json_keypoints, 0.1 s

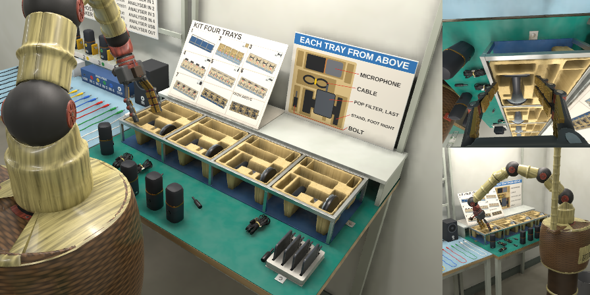R 593 319 112, 0 -44 -90, 100 1 0, 88. Base. Camera -349 -710 825, 69 50 -52, 61 -79 4
{"arm": {"points": [592.4, 371.5, 219.7, 538.5, 318.1, 112.2, 646.7, 319.3, 111.7]}, "base": [0.0, 0.0, 0.000]}

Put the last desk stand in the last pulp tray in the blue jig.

{"arm": {"points": [589.4, 368.8, 232.5, 538.9, 315.7, 123.2, 646.9, 321.6, 123.8]}, "base": [0.2, -0.1, 0.000]}
